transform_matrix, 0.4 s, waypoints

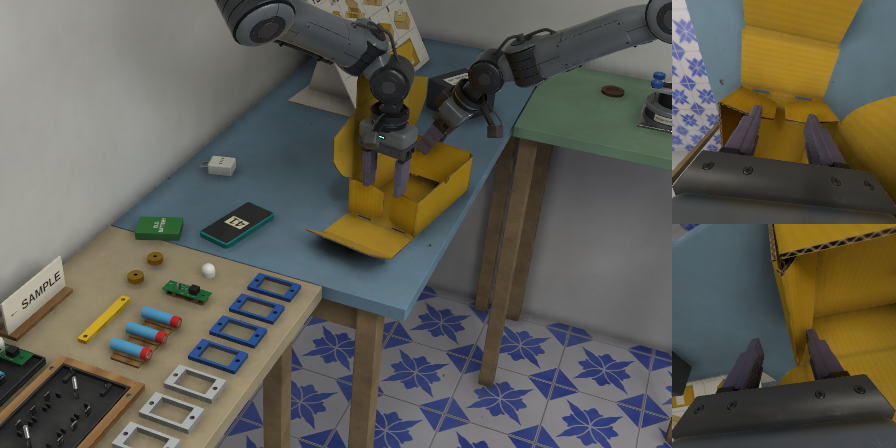R 327 -172 76, 47 19 -87, -35 94 1, 56. L 229 30 87, 0 0 -100, 94 34 0, 55. Base. Camera -846 955 913, 67 -51 -54, -58 -81 4
right matrix: -0.812 -0.350 0.466 0.327 -0.297 0.936 0.186 -0.172 -0.502 0.013 -0.865 0.076; gripper: 0.056
left matrix: -0.341 0.940 0.000 0.229 0.940 0.341 -0.005 0.030 -0.005 -0.002 -1.000 0.087; gripper: 0.055
base: 0.000 0.000 0.000

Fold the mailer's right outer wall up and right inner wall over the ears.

right matrix: -0.813 -0.347 0.467 0.328 -0.303 0.938 0.170 -0.180 -0.497 -0.003 -0.868 0.042
left matrix: -0.340 0.941 -0.002 0.227 0.941 0.340 0.000 0.031 0.001 -0.002 -1.000 0.083; gripper: 0.056
